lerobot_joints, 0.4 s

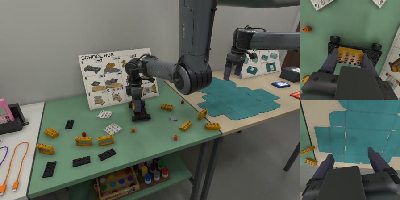R joints -42 9 -9 133 60 -91 -48, 170 -291 949, 0 0 -100, 0 -100 0, 94. L joints -5 -6 -10 88 45 -81 31, 375 200 837, 0 0 -100, 92 -39 0, 62. Torso joints 616. Base. Camera -282 600 1332, 69 -51 -51, -60 -80 0
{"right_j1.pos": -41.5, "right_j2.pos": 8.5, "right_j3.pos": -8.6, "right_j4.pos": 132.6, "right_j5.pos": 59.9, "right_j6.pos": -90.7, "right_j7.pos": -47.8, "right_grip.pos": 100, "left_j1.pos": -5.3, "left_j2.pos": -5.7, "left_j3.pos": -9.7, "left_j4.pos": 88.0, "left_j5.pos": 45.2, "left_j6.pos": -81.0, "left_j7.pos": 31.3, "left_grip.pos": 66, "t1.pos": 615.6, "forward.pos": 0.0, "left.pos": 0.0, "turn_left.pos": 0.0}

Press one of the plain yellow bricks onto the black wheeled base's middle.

{"right_j1.pos": -41.5, "right_j2.pos": 8.5, "right_j3.pos": -8.6, "right_j4.pos": 132.6, "right_j5.pos": 59.9, "right_j6.pos": -90.7, "right_j7.pos": -47.8, "right_grip.pos": 100, "left_j1.pos": -5.2, "left_j2.pos": -6.1, "left_j3.pos": -9.1, "left_j4.pos": 87.4, "left_j5.pos": 44.7, "left_j6.pos": -80.4, "left_j7.pos": 31.2, "left_grip.pos": 56, "t1.pos": 615.6, "forward.pos": 0.0, "left.pos": 0.0, "turn_left.pos": 0.0}
